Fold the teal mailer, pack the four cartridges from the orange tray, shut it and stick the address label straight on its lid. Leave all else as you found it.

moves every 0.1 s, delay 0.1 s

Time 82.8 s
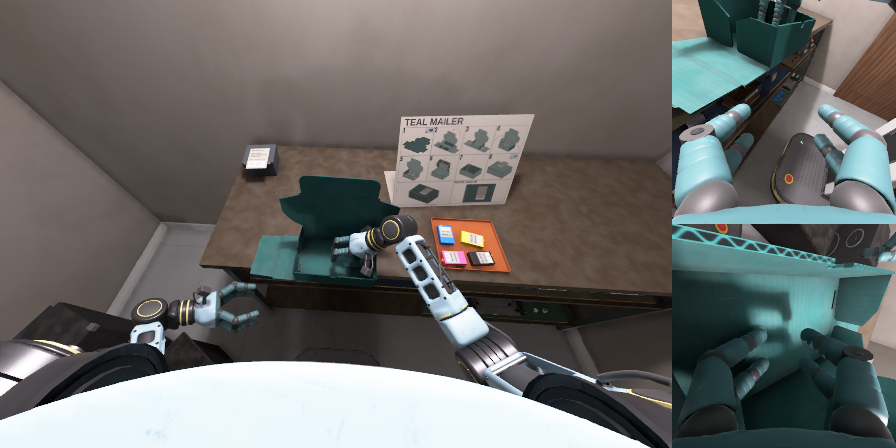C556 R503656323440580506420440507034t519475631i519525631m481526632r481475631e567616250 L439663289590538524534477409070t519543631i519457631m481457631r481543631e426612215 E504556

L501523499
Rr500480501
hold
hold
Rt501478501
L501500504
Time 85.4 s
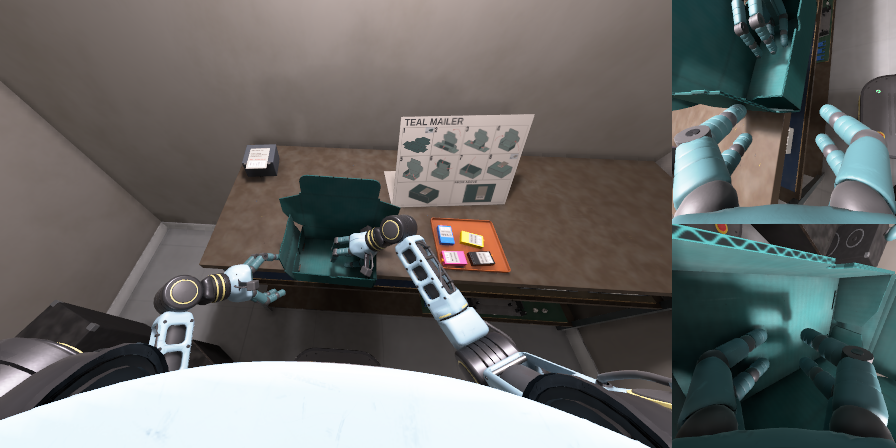C556 R503656323440580506420440507034t519475631i519525631m481526632r481475631e567616250 L459644304561566544506552415077t519545631i519453631m481455631r481546631e436609205 E504556

L522502515515507522500t500496500i500508501m500507500r500493500
L520502517513509522500t500492500i500515500m500514500r500486500e507504505
L518501519512511521500t500485499i500524498m500523498r500477498e503507511
L518501519511514521500t500501500i500499500m500497500r500502500e499511517
L518501518506515521500m500491500e497514525
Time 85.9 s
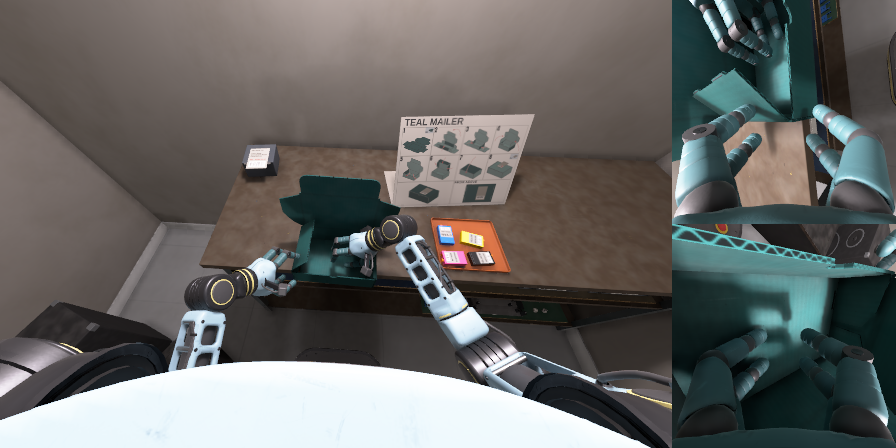C556 R503656323440580506420440507034t519475631i519525631m481526632r481475631e567616250 L467644309546572552480566427054t519535631i519466631m481470631r481531631e439609204 E504556

L519500515500516521500t500504500i500492500m500490500r500509500
L518500512494516520500t500502500i500493500m500494500r500506500
L517500510490516519500t500501500i500495500r500503500
L515501507487516518500
L513502506486517517500t500502500i500496500m500498500r500503500
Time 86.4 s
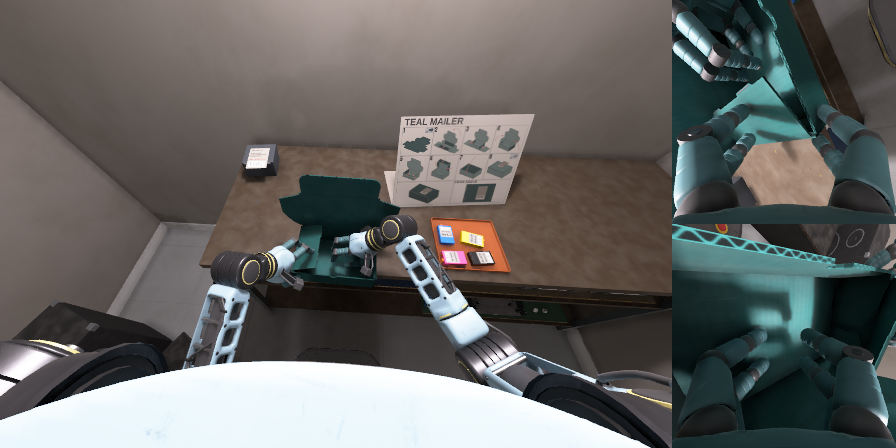C556 R503656323440580506420440507034t519475631i519525631m481526632r481475631e567616250 L473644314536583542449555434071t519543631i519456631m481459631r481541631e438614216 E504556

Rr500482502 L512504505485518517500i500498500m500498500r500502500
L511506504485519516500
L510510504485516517500
Rt501478502 L508515503485512518500i500501501m500501500r500499500
L505519502488507515500t500493500i500512501m500511500r500488500
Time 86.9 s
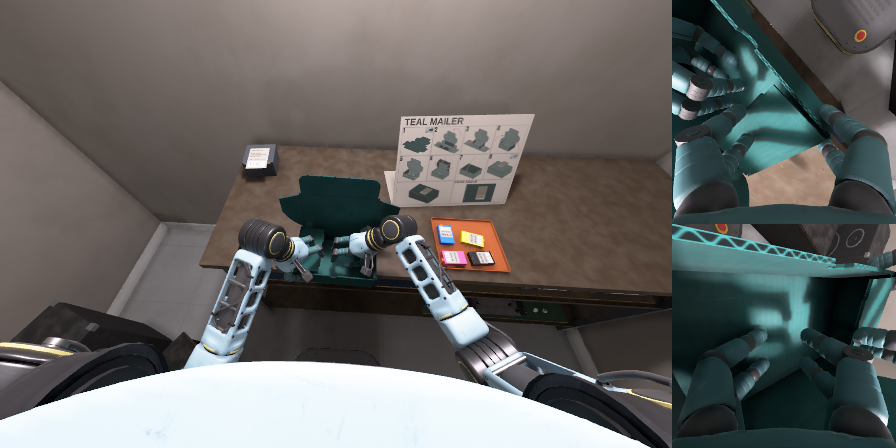C557 R503656323440580506420440507034t519475631i519525631m481526632r481475631e567616250 L477646314522596518425529441075t519544631i519453631m481457631r481544631e438618236 E504556

L503520502490503512500i500513500m500513499r500486499
L500519500493501508500t500491499i500514499m500514499r500485499
L500518500495500506500t500490499i500513498m500515498r500483498
L499516499496500504500t500489499i500512498m500516498r500482498
L500515500497500503500t500490499i500510498m500514498r500482497
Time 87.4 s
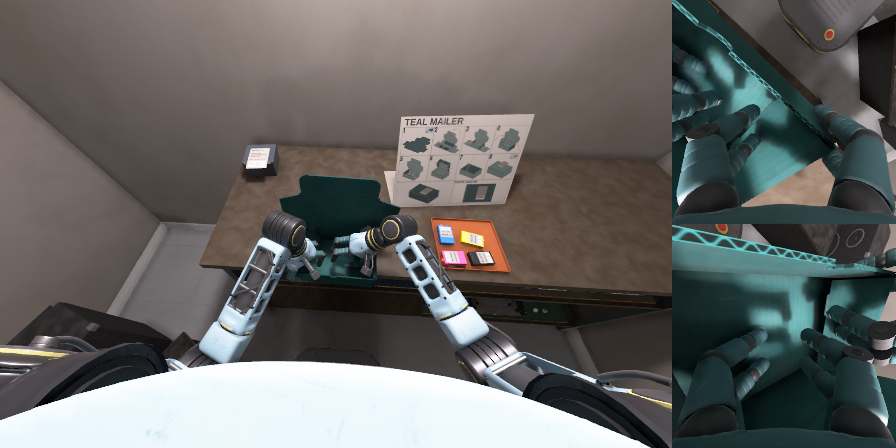C556 R503656323440580506420440507034t519475631i519525631m481526632r481475631e567616250 L477652314508599506419510442051t519537630i519469630m481467630r481537630e440618245 E504556

L500511500498500502500t499491499i500507499m500512498r500483498
L502508501t499492499i500506499m500510498r500484498
Lt499497500i500500501m500504500r500489499
Lt500501501i500494502m500499501r500495501
Lt500503501i500490502m500496501r500498501
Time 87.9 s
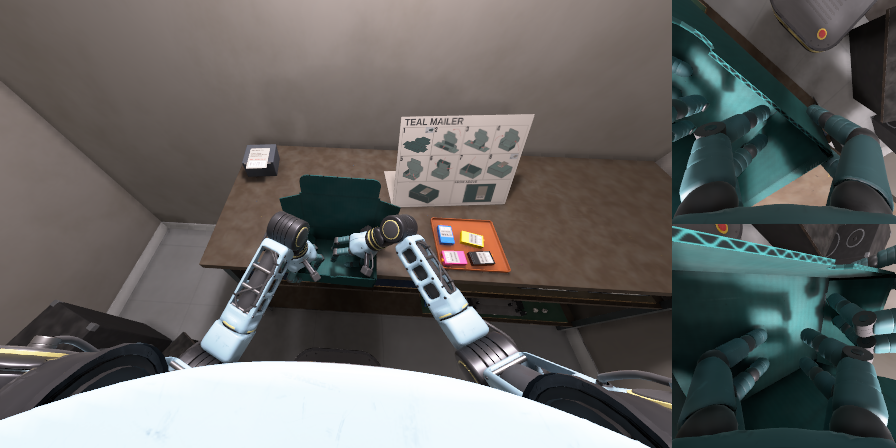C556 R503656323441580506420440507034t519475631i519525631m481526632r481475631e567616251 L476655313504600504419506442037t519531630i519478629m481473630r481531630e440618246 E504556

Lt500504501i500490501m500494501r500500501
Lt500503500i500491500m500494501r500500501
Lt500502500i500494500m500495501r501500500
L501504501499499500500t499500500i500501500m500500501
L500505500t500494500i500510499m500510499r500491499
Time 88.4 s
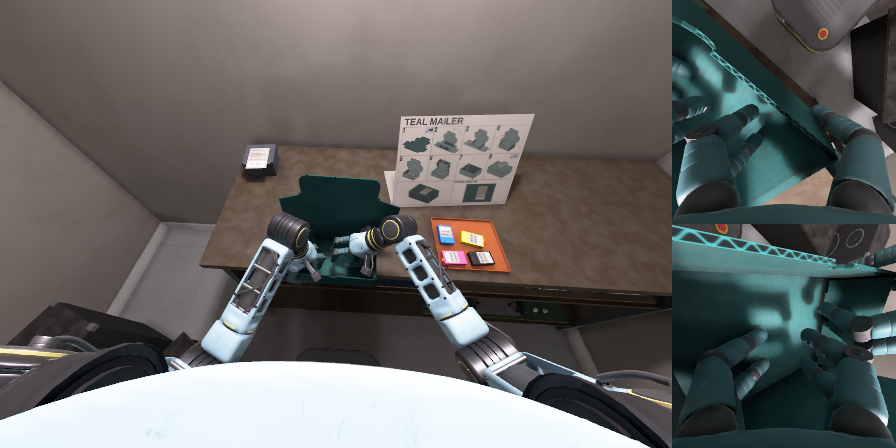C557 R503656323440580506420440507034t519475631i519525631m481526632r481475631e567616250 L476655313505600504419506442054t519536631i519466631m481467631r481535631e440618246 E504556

L498506499t500484498i500524495m500524495r500477495
L498505499499500500500t500475494i500536487m500537487r500463488
L498503499500500499500t500473491i500536483m500539482r500458483
Rr500482502 L499502500t500480493i500521490m500526488r500465486
L500501500501499497500t500487496i500502500m500522491r500472490
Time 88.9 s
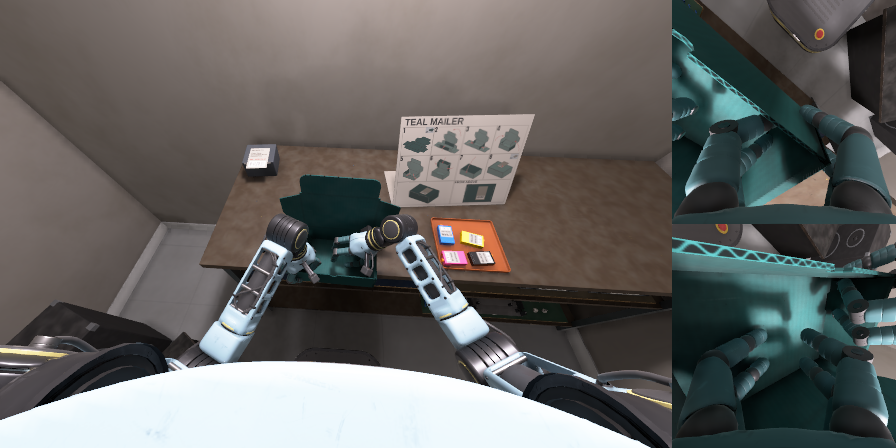C556 R503656323441580506420440507034t519475631i519525631m481526632r481475631e567616251 L475656312504600503418505442006t519523629i519501620m481480629r481525630e439618246 E504556

L499501499501499496500t499490497i500494504m500521491r500474490
L496501498501498490500t499486495i500503500m500529486r500468486
L494500496500497484500i500507496m500532484r500468485e496500479
L494500497499497484500i500510494m500533483
Rt500478501 L495500497500497489500i500511493m500535482r500471487
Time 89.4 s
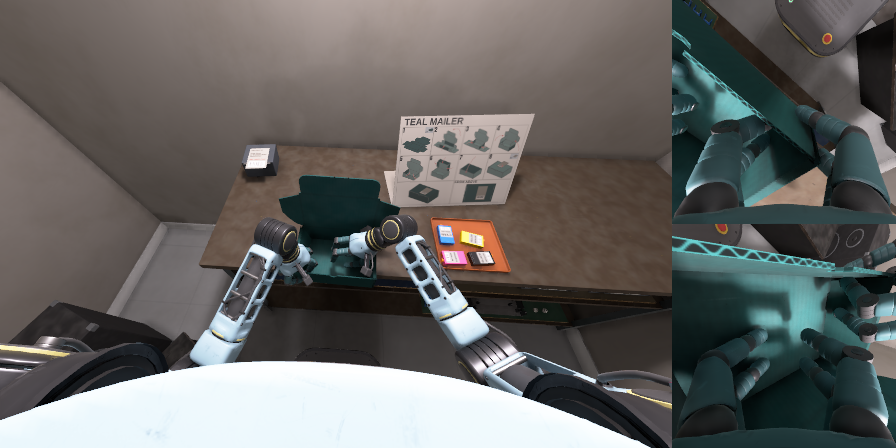C557 R503656322440580506420440507034t519475631i519525631m481526632r481475631e567616250 L473656311514599505420514442005t519518628i519497623m481477630r481521629e437619241 E504556

L497500497507498496500t499491496i500513491m500536481r500473488
Rt500477501 L498500497517498502500i500514490
L499500496524499505500t499492497i500515489r500475489
L499499496525499505500m500532483
Rr500480502 Li500517488m500526486
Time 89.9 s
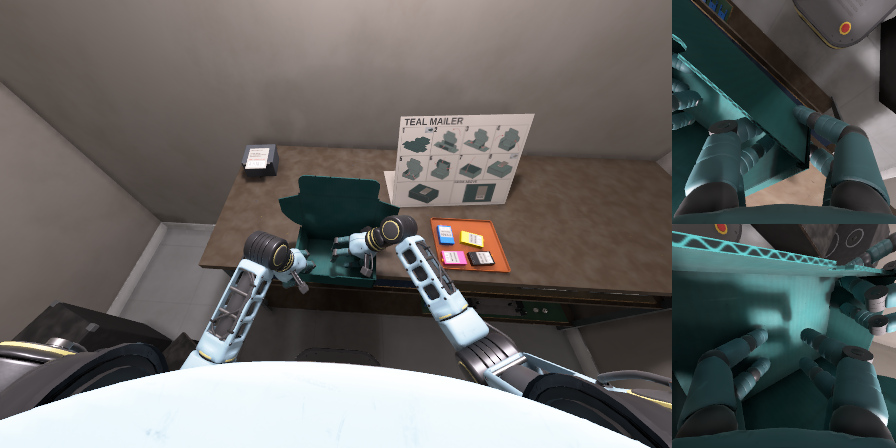C557 R503656322440580506420440507033t519476631i519525631m481526632r481476631e567616250 L473656311516596520421525444005t519516627i519495623m481485628r481518628e434618233 E504556

L499500499508500501500i500518487m500520489
Rt500476501 L499502501494500498500m500514492
L499503503481500495500
L499504504471500493500i500519486m500514493
L499505505466500492500
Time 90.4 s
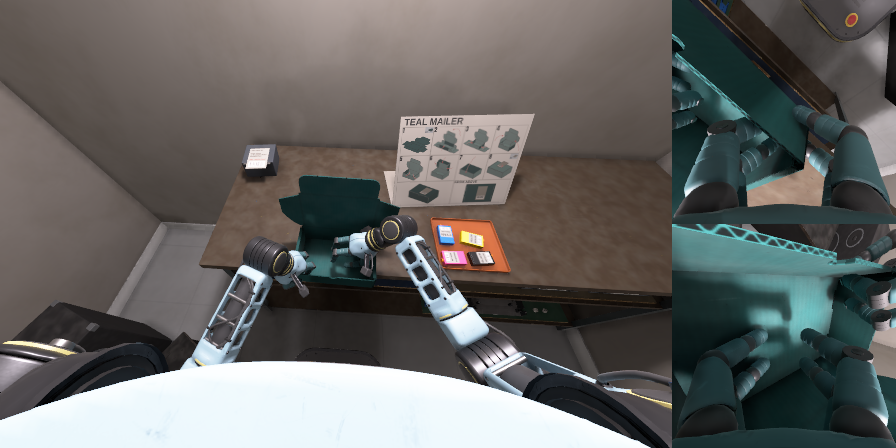C556 R503656323440580506420440507034t519475631i519525631m481526632r481475631e567616250 L472656311517597519421525444005t519516627i519495623m481489626r481516628e433618230 E504556

L499504504468500492500
L500504503475500493500i500519486m500516493r500481492
L501503501500500499500m500517492r500482493e503500497
Rr500480501 L501501498527500506500m500518492e488499454
L502500496541500509500m500517492
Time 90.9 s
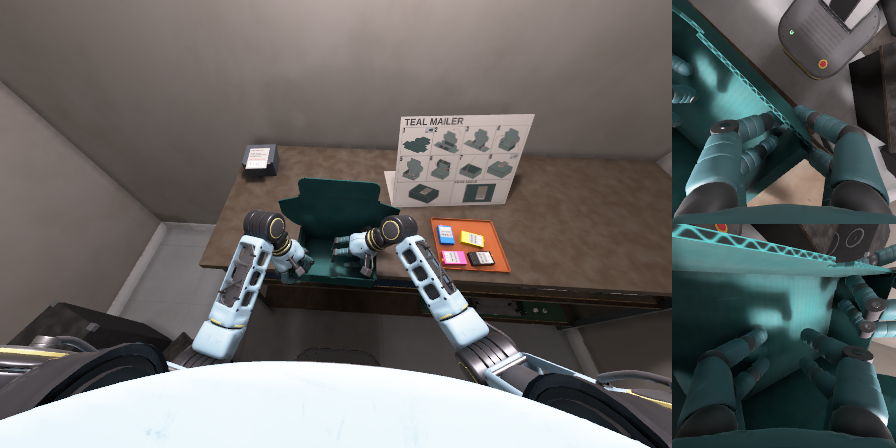C557 R503656322440580506420440507034t519475631i519525631m481526632r481475631e567616250 L472656311522597493422514439002t519516628i519498622m481488627r481515626e438618245 E504556

L502499496541500508500i500513490
Rt500476501 L502499497531501505500t499493498m500518490
L502500498521501503500r500481491
L502502500510501501500t499493499
Rr500480502 L501503501502500500500
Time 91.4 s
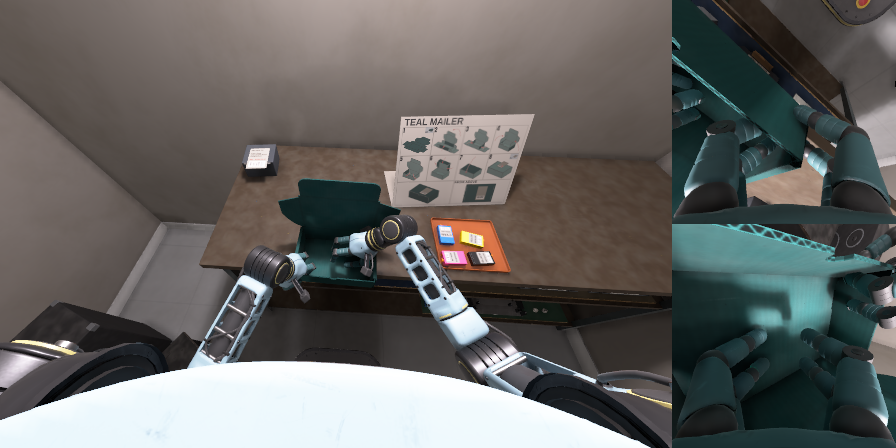C556 R503656323440580506420440507034t519475631i519525631m481526632r481475631e567616250 L473655310514593533420531448004t520517627i519497621m481488628r481515628e432617226 E504556

L501504502493500498500
L501505503485500497500i500516490m500517491
L501505503479500495500
L501506503475500494500i500519486
L501506503474500493500
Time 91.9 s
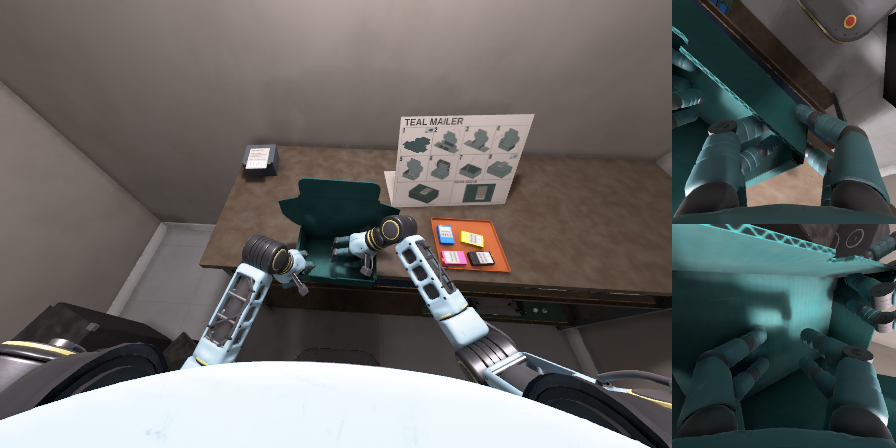C556 R503656323440580506420440507034t519475631i519525631m481526632r481474631e567616250 L472655311517597519421525443003t520517628i519497621m481487627r481514628e434618231 E504556

L501506503475500493500i500518484m501517492r501484492
L501506503477500493500m501518492r501485494
Rr500481502 L501506502480500494500i501518484m501518492r501486496
Rt500477501 L501505501485500495500t499492496m501518492r501486496
Rt500477502 Lt499491496i501516486m501518492r501486496
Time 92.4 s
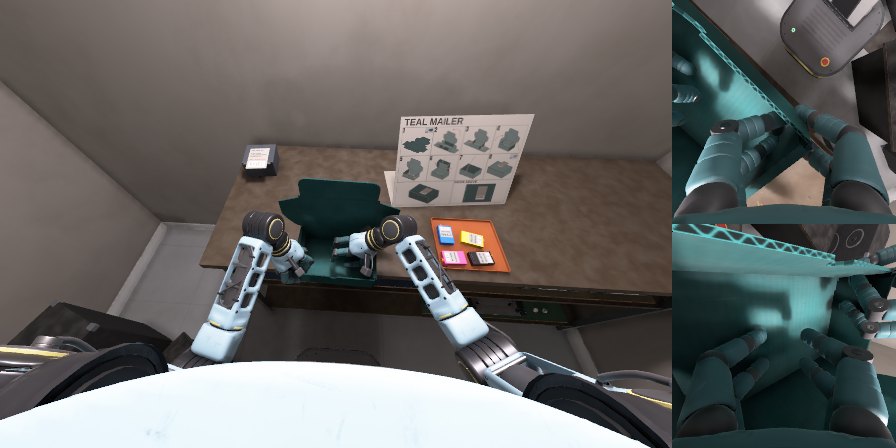C556 R503656323440580506420440507034t519475631i519525631m481526632r481474631e567616250 L472656311524597491422513438002t520518629i519500620m481487627r481514626e438618244 E504556

L502505500m501518492r501485496
Li501516486m501518492r501486496
Li501516486m501517493
Lm501517493
R502512499r500481502 Lt499492496i501515487m501516493r501487497
R502500498 L502504498502499499500t499494497i501511491m501512496r501491499
R502484498e500501497 L502503497507499501500t499496498i501508493m501509497r501494500
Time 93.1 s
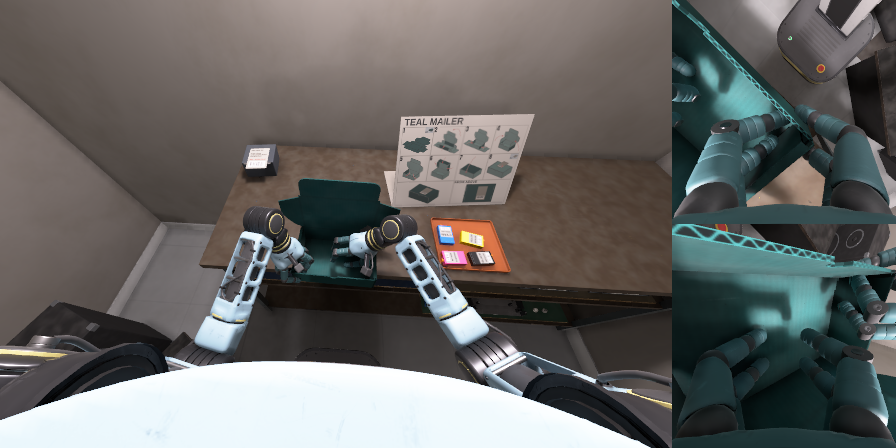C557 R503656323440580506420440507035t519474631i519525631m481526632r481474631e567616250 L472656311524596486422511438002t519518629i519500620m481487627r481514626e439618247 E504556

R505468497t501479501e502500498 L502502497508499501500t499496498i501506495m501507498r501495501
R509454495t500487500m500499499r500490500 L502502497t499497498i501505497m501506498r501495500
R515446492t500515498i500493499m500492498r500516498 Lt499497499i501503499m501505499r501496501
R523445489t500529495i500484495m500483494r500531493 Lt499497499m501504499r501496500
R531449486t500498498i500501500m500501500r500499498 L502502504i501502499m501504499r501497500
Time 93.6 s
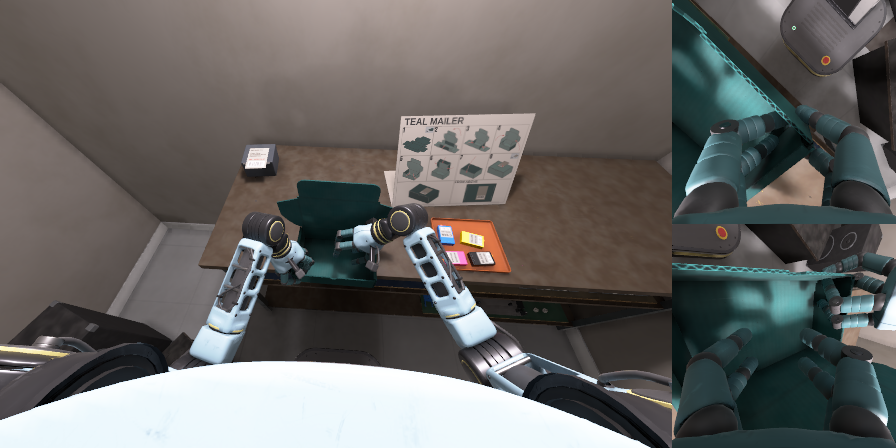C557 R506642320440580506420440508042t519464633i519522631m481522630r481466633e568615249 L472655310523597494422514439003t519519628i519500619m481487628r481515627e438618242 E504556

R538454483t500499499r500500499 L502502512500499499500t499498499m501504499r501497500
R544460480t500500501r500497501 L503502522m501503499r501497500
R547466479 L503503531m501504498r501497500
R538477483 L503503537i501502499m501504498r501498500
R523487489 L503502539501498499500m501504498r501498500
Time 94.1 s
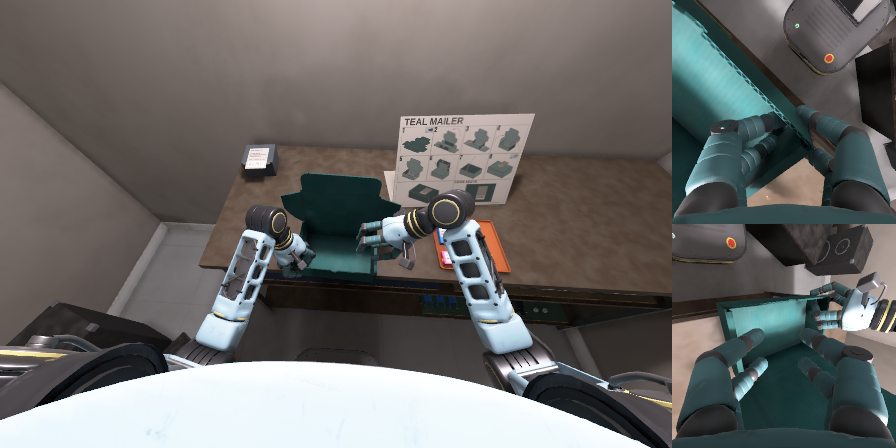C557 R521625314440580506421440508035t519473631i519524631m481524631r481474631e577614246 L473655317523597493423514438003t519519628i519500619m481486628r481516628e439618247 E504556

L503502537i501501500m501504499r501498501
L502502532m501503499r501498500
L501502522t500499500m500501500r500499500
Lt500501500i500499500m500499500r500500499
Lt500503500i500498500m500497500r500503500
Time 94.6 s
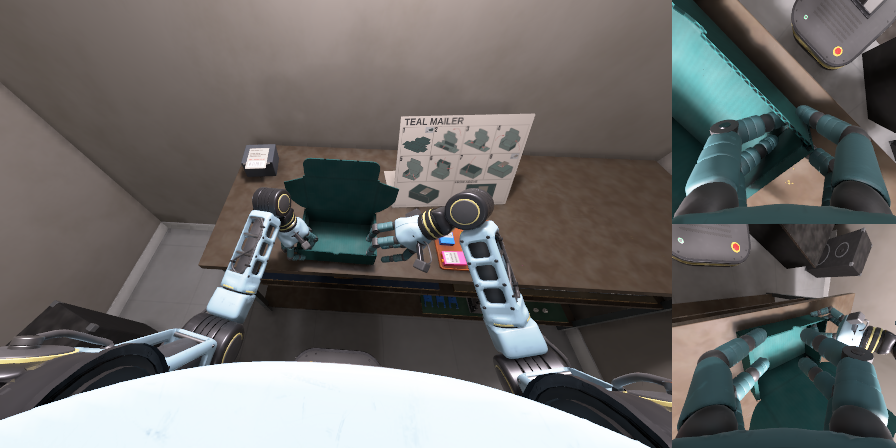C557 R525623312440580506420440508034t519475631i519525631m481525631r481475631e580613244 L474655329524597494423515437004t519520628i519500619m481486628r481516628e441615259 E504556

Lt500505500i500496501m500496500r500504500
R500500499 Li500496501
Lt500504501i500490504m500493501r500505501
Lt500500501i500491504r500503501
Lt500501502i500487507m500494502r500504502e504500500
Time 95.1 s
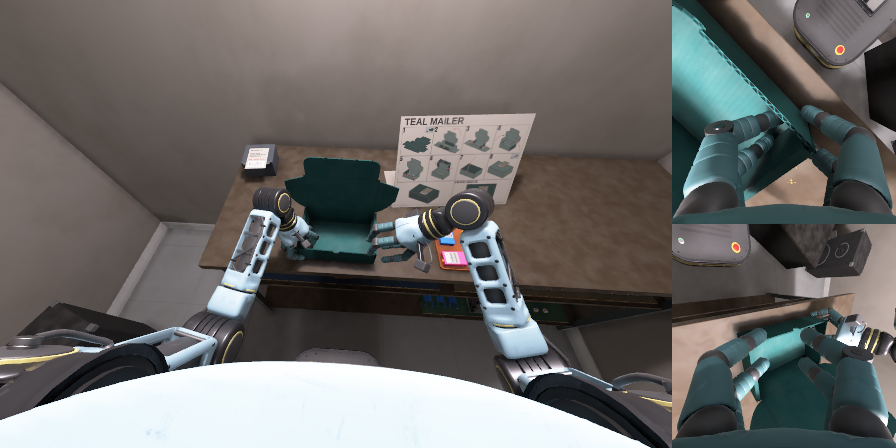C557 R525623311440580505420440508034t519475631i519525631m481525631r481475631e580613244 L474656329524597495424515437016t519525629i519493622m481480629r481521628e441615260 E504556

L500494499500500506500t500501502i500486507m500495502r500505502
L501487499501501512500t500503501i500486506m500495501r500505502
L501475499507501510500i500489504m500496501
L500465498515500502500i500492503r500503501
L499468497516500496500
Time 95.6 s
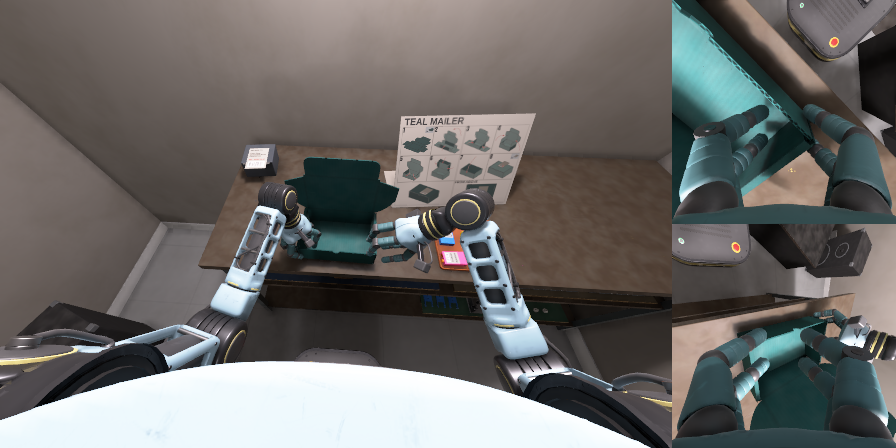C557 R525623311440580505420440508034t519475631i519525631m481525631r481475631e580613244 L474651330515599498422511438036t519528631i519476630m481473631r481527631e442615260 E504556

L498478497i500497501m500499500
hold
Lm500499500
hold
L500500499
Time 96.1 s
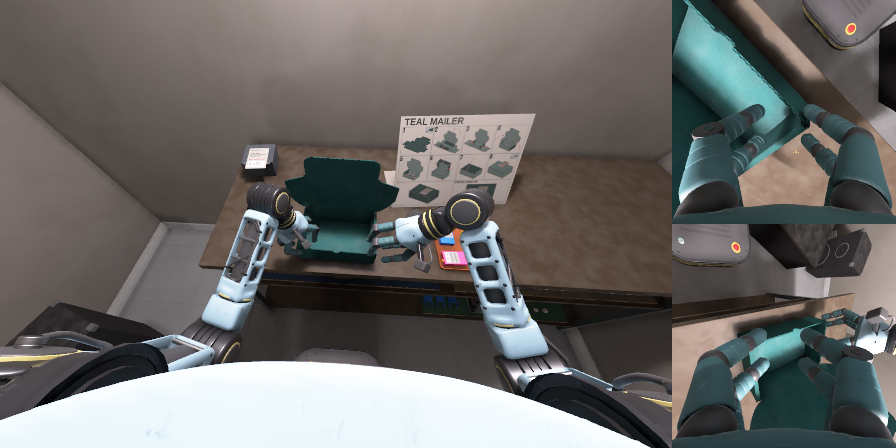C557 R525623311440580505420440508034t519475631i519525631m481525631r481475631e580613244 L474645330519598510423521440040t519528631i519472631m481472631r481528631e440616256 E504556

hold
hold
hold
R499500499 L499499497
L499499496
hold
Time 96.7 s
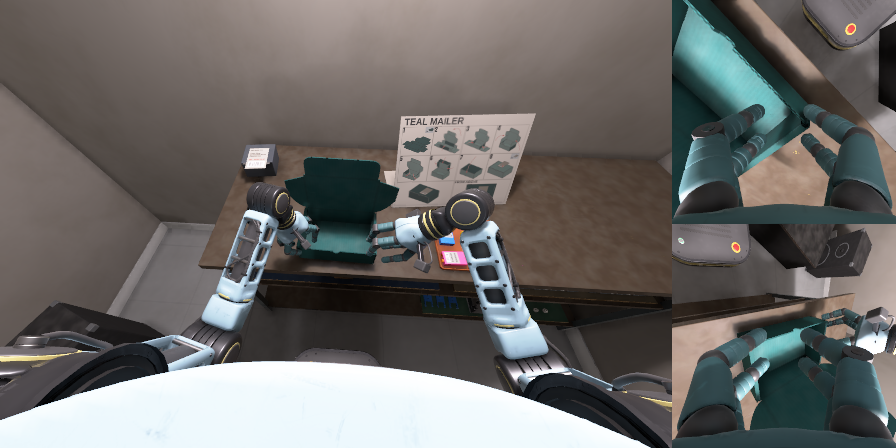C557 R525623311440580505420440508034t519475631i519525631m481525631r481475631e580613244 L474645329519598510423521440040t519528631i519472631m481472631r481528631e440616256 E504556

hold
R499499499
L499500499
hold
hold
R516503505499510494500 L492495495510503494500
